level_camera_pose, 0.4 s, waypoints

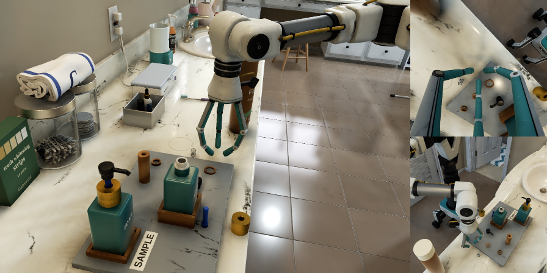R 65 451 683, 0 100 0, 2 0 -100, 27, tips 0 -20 199, 17 10 199, -17 10 200. Base. Camera 497, 4 52 85, 100 -7 0
R516613421500600500502500400027t500500500i500500500m500500500 B500500500

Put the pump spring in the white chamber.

R505609425500600500490500400027
